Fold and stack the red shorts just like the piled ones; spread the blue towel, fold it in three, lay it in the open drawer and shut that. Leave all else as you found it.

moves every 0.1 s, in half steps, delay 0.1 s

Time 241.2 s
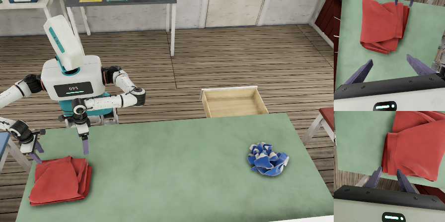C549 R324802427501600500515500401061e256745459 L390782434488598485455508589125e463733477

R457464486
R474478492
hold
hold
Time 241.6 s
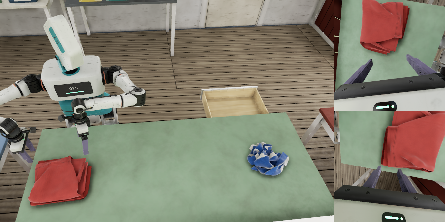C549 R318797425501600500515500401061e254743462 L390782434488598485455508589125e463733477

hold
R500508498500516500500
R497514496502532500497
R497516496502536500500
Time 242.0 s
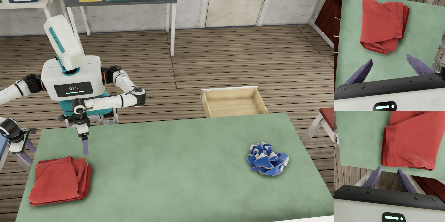C549 R318798425501600501503501400061e254744462 L390782434488598485455508589125e463733477

R499516496502534500500
R499514496502534500500
R499514496502536498500
R499516496502536498500
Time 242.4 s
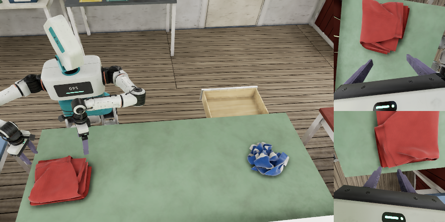C549 R318801424501600502480502402058e254745462 L390782434488598485455508589125e463733477

R499516496502534498497
R499514496502534500500
R497514496502534500500
R499514496502534498500e498496502
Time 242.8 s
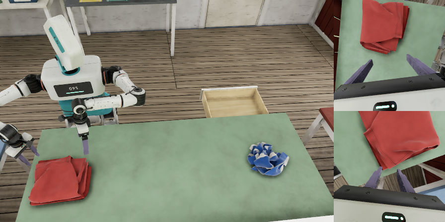C549 R317805423503600503452504413055e253747462 L390782434488598485455508589125e463733477

R499514494502536498500e495496505
R499514494502536500500e496504503
R499516496502534500497
R499514496502534498500
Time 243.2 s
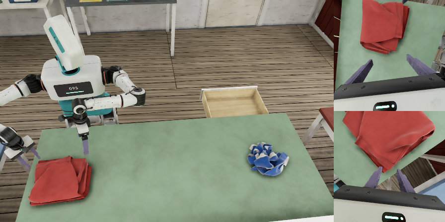C549 R317808422505600503430506429055e252747463 L390782434488598485455508589125e463733477

R497514496502534498496
R497514496502534500500
R499516494502534500500
R499516494502534500500
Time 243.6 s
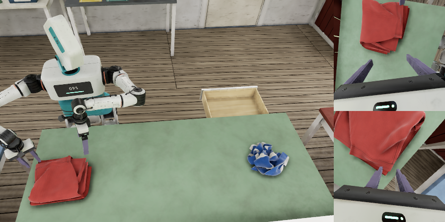C549 R317811421507600503414507450051e252748463 L390782434488598485455508589125e463733477

R497516496502536498500
R499514496500536498497
R499514496500532500500
R500520498502518500500
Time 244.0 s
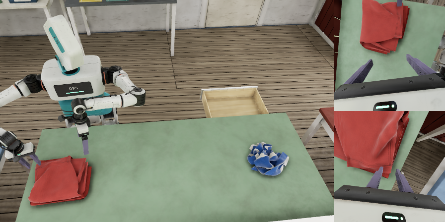C549 R317814420508600502404508472048e251750464 L390782434488598485455508589125e463733477

R500526500
R500526500500500500500
R500524500
R500520500
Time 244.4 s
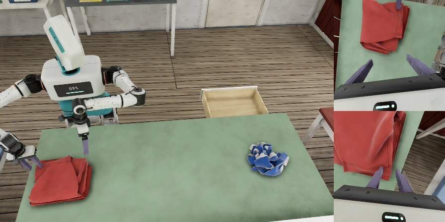C549 R316820420508600502403509477048e251752464 L390782434488598485455508589125e463733477

R500512500
R500508500e500498500
R500508500e500498500
Re502498498
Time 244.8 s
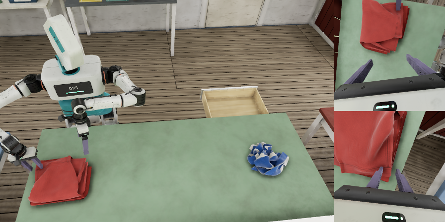C549 R317822420509600502403509477047e251752464 L390782434488598485455508589125e463733477

R498506500
hold
hold
R498504500499500504496
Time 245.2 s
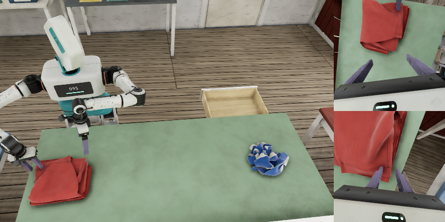C549 R317822420509600502403509477048e251752464 L390782434488598485455508589125e463734477

R498502500499500508492
R500502502
R502504502500500502495
R502504502
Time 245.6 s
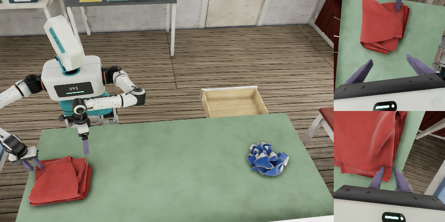C549 R317822420506600501403506477035e252752463 L390782434488598485455508589125e463734477

R502504502500500500496
R504504501
R504504501502502500495
R504504501502500498500
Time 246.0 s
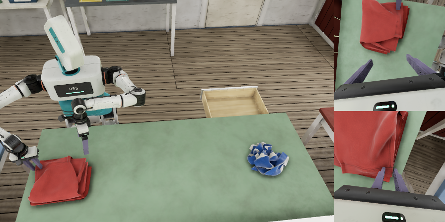C549 R318822420507600501403507477026e252752463 L390782434488598485455508589125e463734477

R504504501502500498495
R504504501
R504504501500500498495
R506504501501500496500
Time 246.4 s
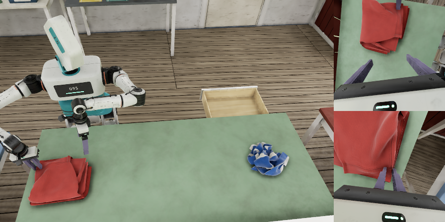C549 R319822420509600502403509477017e252752463 L390782434488598485455508589125e463734477

R504504501501500496496
R504504501501500496500
R507504503501500496495
hold
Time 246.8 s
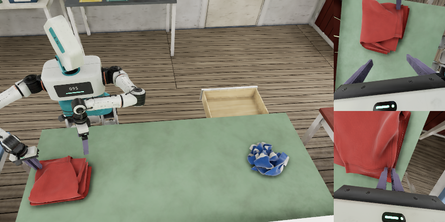C549 R320822420512599502403512478010e251752464 L390782434488598485455508589125e463734477

R506504501502500498497
R507504503
R507504503
hold
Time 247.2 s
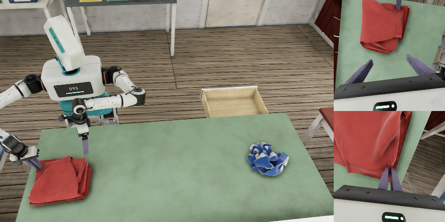C549 R321822421513599503403513478009e252752463 L390782434488598485455508589125e463734477

R504504501
hold
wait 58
R500500500500500500500
R500496500
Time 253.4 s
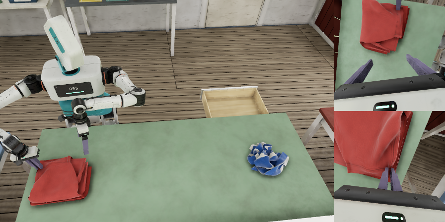C549 R321822421513599503403513478009e252752463 L390782434488598485455508589125e463734477

R500494500
R502494500
R502494502
R502494502
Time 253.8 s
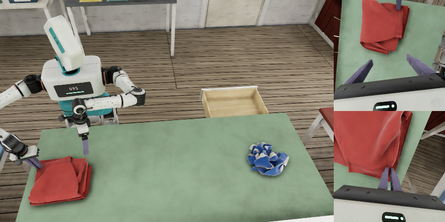C549 R321820421513599503403513478009e252752463 L390782434488598485455508589125e463734477

R501496504
R499498508500502500500
R499500510
R499500510500502500500
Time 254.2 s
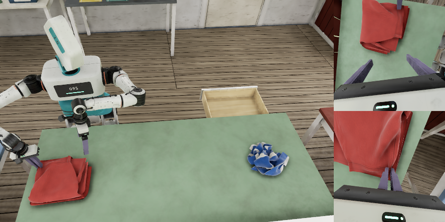C549 R321820422513599503403513479009e251752464 L390782434488598485455508589125e463734477

R499500510500504500500
R499500510
R499500510500502500500
R499500510500504500500
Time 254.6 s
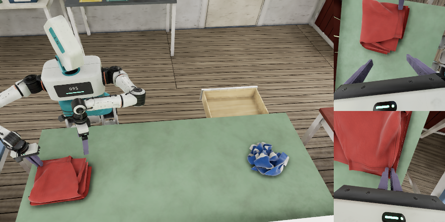C549 R321820424513599502403513481009e250752465 L390782434488598485455508589125e463734477

R499500510
R499500510502502500500
R499500510502502500500
R499500510500504500500
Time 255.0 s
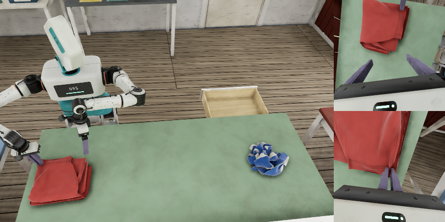C549 R321820427513599502402513483009e249752466 L390782434488598485455508589125e463734477

R499500510
R499500510500502500500
R499502510500502500500
R499502510500502500500
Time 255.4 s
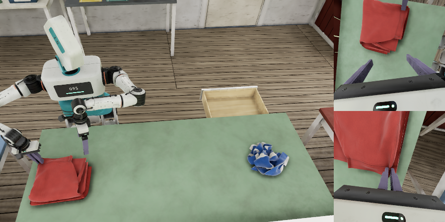C549 R321820428513599502402513485009e248752467 L390782434488598485455508589125e463734477

hold
hold
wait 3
R498502500500502502500
R494504499499502504500
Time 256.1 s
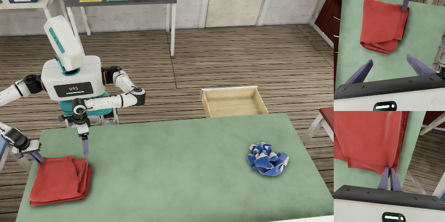C549 R321820429513599501402513485009e247752468 L390782434488598485455508589125e463734477

R492506499
R494506501500500502500
R494506503501500504500
R494506501
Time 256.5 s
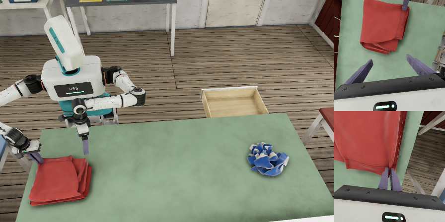C549 R319821429511599501402511486009e248752467 L390782434488598485455508589125e463734477

R494504501501500504500
R494504501501500504507
R496504499501500504500
R494504499501500504514
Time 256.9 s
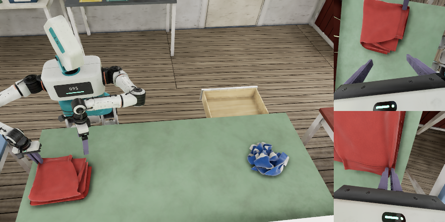C549 R318822429508600501401508486009e248752467 L390782434488598485455508589125e463734477

R492502499501500504500
R492502499499500504521
R494502499
R492500499500500502507
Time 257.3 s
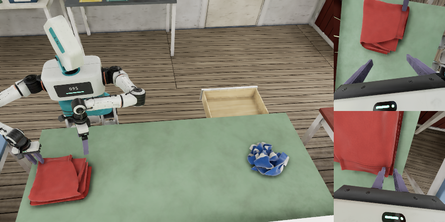C549 R317822429506600500401506486030e248752467 L390782434488598485455508589125e463734477

R492500499500500502500
R494500499500500502506
R492502499501500504500
R492502499501500504507
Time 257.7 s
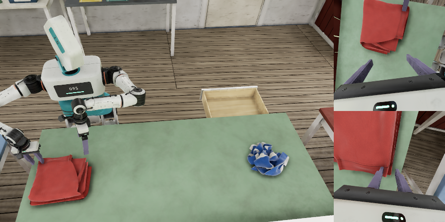C549 R315822429505600500401505486043e248752467 L390782434488598485455508589125e463734477

R492502499
R492500499498500502500e496490503
R494490499
R496478499500500502503
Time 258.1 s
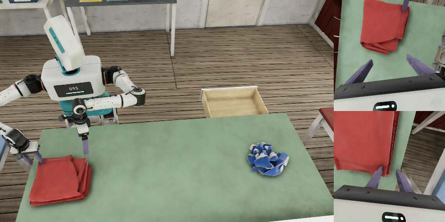C549 R314822429502600500401502486050e248751467 L390782434488598485455508589125e463733477

R496474501
R496472501
R496472499
R500472498500500500514
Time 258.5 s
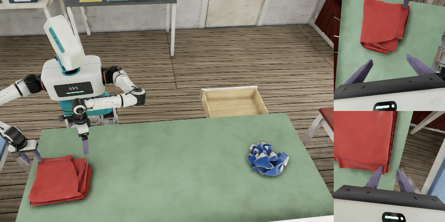C549 R313817429502600500401502486053e247749468 L390782434488598485455508589125e463733477

R513464494498500500500
R528454488498500500512
R536450485498500500500
R536450485496500501512
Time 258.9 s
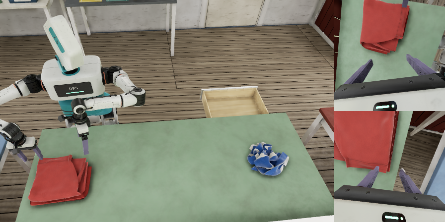C549 R317807427502600499401502486079e251746464 L390782434488598485455508589125e463733477

R536450487
R536448487496500501512
R536450485
R536450485496500501512e535470479
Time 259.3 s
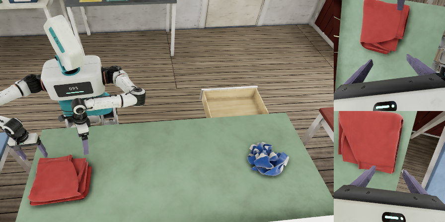C549 R323797424501600497401501486104e256742460 L390782434488598485455508589125e463733477

R534450487e536468481
R534450487496500501513
R536450485
R532454485498500500500
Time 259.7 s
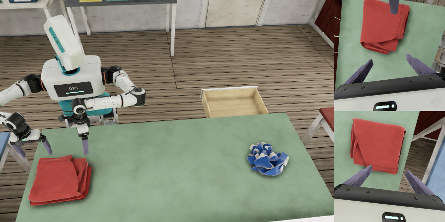C549 R332785421501600494401500486128e267735454 L390782434488598485455508589125e463733477

R521472491498500500500
R508490499
hold
hold
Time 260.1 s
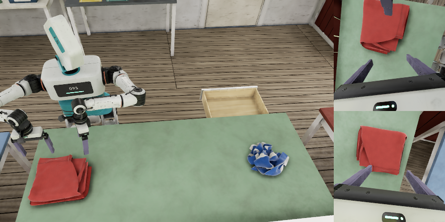C549 R336779419500600493401499486128e270733453 L390782434488598485455508589125e463733477

R496510488498484502495
R493520477499470504490
R492522473499464504500
R492520473498464502484
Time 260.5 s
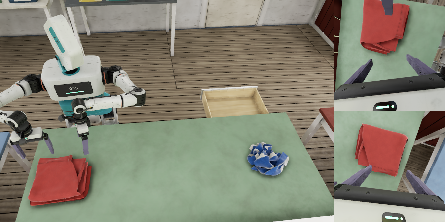C549 R335782416499600492404497471128e270735452 L390782434488598485455508589125e463733477

R492520473498464502500
R492520473499464504494
R494522473497464505500
R494520475497466505495e500502500
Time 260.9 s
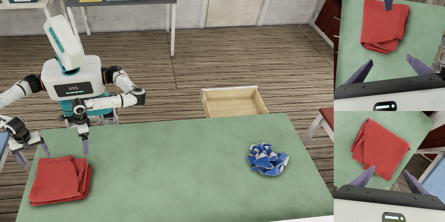C549 R333786410499600491416495446107e270738452 L390782434488598485455508589125e463733477

R492520475499466504500
R492520473499464504495
R494522473498464502500
R494520475498464502495
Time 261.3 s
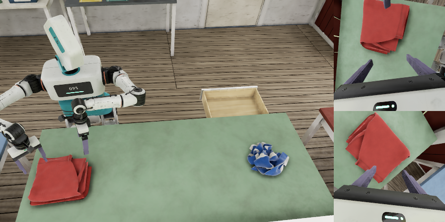C549 R332791404499599490434492425097e271739451 L390782434488598485455508589125e463733477

R494520473497464505500
R494520473497464505494
R492520475499466504500
R492520475498466502495
